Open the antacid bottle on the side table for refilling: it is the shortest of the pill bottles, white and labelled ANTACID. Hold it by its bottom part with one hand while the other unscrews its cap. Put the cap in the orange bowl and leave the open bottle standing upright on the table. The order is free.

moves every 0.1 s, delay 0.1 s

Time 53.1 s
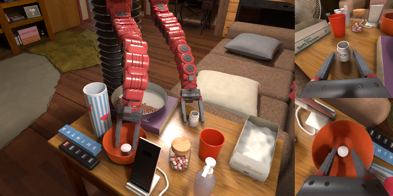C536 R479635367485592464402491518050e481558440 L545636401502542409400500498060e531584508

R502461507 L500477529
R503460505 L498476528
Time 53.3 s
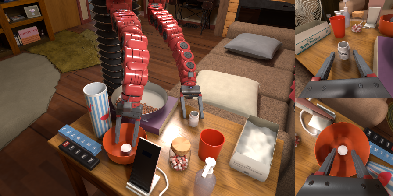C536 R479630368484592464402491518050e482550441 L546633406502542409400500498060e528579511

R501466505 L498482525
R501472503e495490502 L499485520
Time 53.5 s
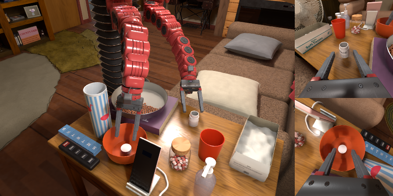C536 R480623369485592464402491518050e482545442 L545629411502541409400500498060e527574514

R501479504e490498502 L499488516
R501486505e491502502 L499491512
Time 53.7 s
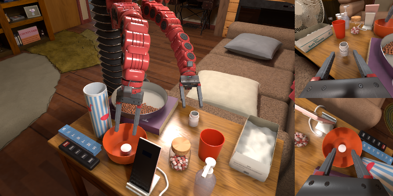C536 R480618369484592463402491518050e480543443 L545626414502541409400500498060e527571517

R501492505e495504501 L499494508
Re498506499
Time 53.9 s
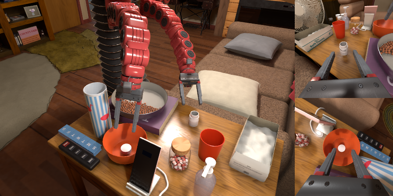C536 R480616370484592464402490518050e479543443 L545625416502542409400500498060e528570518

R500497501 L501498502
R500498501 L500498501
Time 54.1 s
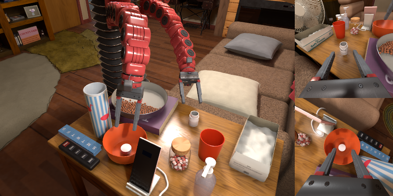C536 R480616370484592464402491518050e479543443 L545625416502542409400500498060e528570518

hold
hold
